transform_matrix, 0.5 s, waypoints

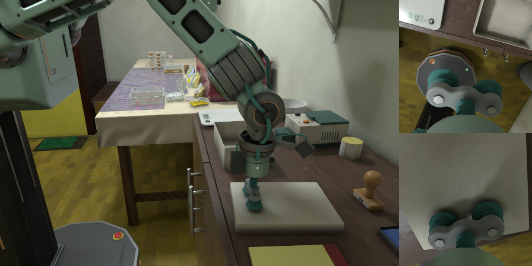R 604 -402 29, -2 0 -100, -12 -99 0, 0. L 561 -40 318, 0 0 -100, 0 -100 0, 40. Camera 458 -857 368, 8 92 -39, 100 -10 -2
right matrix: 0.993 -0.115 -0.016 0.604 -0.115 -0.993 0.004 -0.402 -0.017 -0.002 -1.000 0.029; gripper: 0.000
left matrix: 1.000 0.000 0.000 0.561 0.000 -1.000 0.001 -0.040 0.000 -0.001 -1.000 0.318; gripper: 0.040

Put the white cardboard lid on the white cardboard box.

right matrix: 0.993 -0.116 -0.015 0.604 -0.116 -0.993 0.003 -0.402 -0.015 -0.001 -1.000 0.017
left matrix: 1.000 0.000 0.000 0.561 0.000 -1.000 0.000 -0.039 0.000 0.000 -1.000 0.318
